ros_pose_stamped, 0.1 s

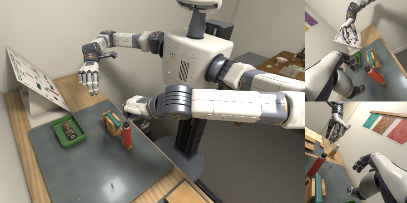R 501 -121 230, 29 50 -82, 41 71 57, 46, tips 15 16 125, 24 77 126, 7 77 126, -10 40 66, -22 39 59. L 468 125 234, 9 -24 -97, -16 95 -25, 46, tips 15 -16 124, 24 -77 126, 7 -78 125, -10 -40 66, -22 -39 59. Base. Camera 705 472 647, -52 -59 -62, -77 64 4
right_pose: {position: {x: 0.5014, y: -0.1205, z: 0.2296}, orientation: {x: 0.248, y: 0.921, z: 0.291, w: 0.078}}
right_gripper: {position: 0.0456}
right_thumb: {thumb_x: 0.0148, thumb_y: 0.0164, thumb_z: 0.1246}
right_index: {index_x: 0.0236, index_y: 0.0770, index_z: 0.1255}
right_middle: {middle_x: 0.0067, middle_y: 0.0772, middle_z: 0.1257}
right_ring: {ring_x: -0.0101, ring_y: 0.0405, ring_z: 0.0660}
right_little: {little_x: -0.0216, little_y: 0.0394, little_z: 0.0593}
left_pose: {position: {x: 0.4676, y: 0.1247, z: 0.2339}, orientation: {x: -0.087, y: 0.988, z: -0.124, w: 0.035}}
left_gripper: {position: 0.0459}
left_thumb: {thumb_x: 0.0151, thumb_y: -0.0164, thumb_z: 0.1243}
left_index: {index_x: 0.0238, index_y: -0.0770, index_z: 0.1256}
left_middle: {middle_x: 0.0067, middle_y: -0.0776, middle_z: 0.1253}
left_ring: {ring_x: -0.0098, ring_y: -0.0404, ring_z: 0.0662}
left_little: {little_x: -0.0217, little_y: -0.0391, little_z: 0.0594}
base: {forward: 0.0000, left: 0.0000, turn_left: 0.000}

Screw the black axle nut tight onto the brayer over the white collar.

right_pose: {position: {x: 0.5015, y: -0.1206, z: 0.2296}, orientation: {x: 0.248, y: 0.921, z: 0.290, w: 0.078}}
right_gripper: {position: 0.0457}
right_thumb: {thumb_x: 0.0149, thumb_y: 0.0163, thumb_z: 0.1245}
right_index: {index_x: 0.0236, index_y: 0.0769, index_z: 0.1256}
right_ring: {ring_x: -0.0101, ring_y: 0.0405, ring_z: 0.0655}
right_little: {little_x: -0.0214, little_y: 0.0393, little_z: 0.0584}
left_pose: {position: {x: 0.4658, y: 0.1532, z: 0.2455}, orientation: {x: -0.138, y: 0.972, z: -0.181, w: 0.050}}
left_thumb: {thumb_x: 0.0149, thumb_y: -0.0164, thumb_z: 0.1242}
left_middle: {middle_x: 0.0068, middle_y: -0.0779, middle_z: 0.1255}
left_ring: {ring_x: -0.0099, ring_y: -0.0401, ring_z: 0.0654}
left_little: {little_x: -0.0213, little_y: -0.0391, little_z: 0.0589}
base: {forward: 0.0000, left: -0.0001, turn_left: 0.000}
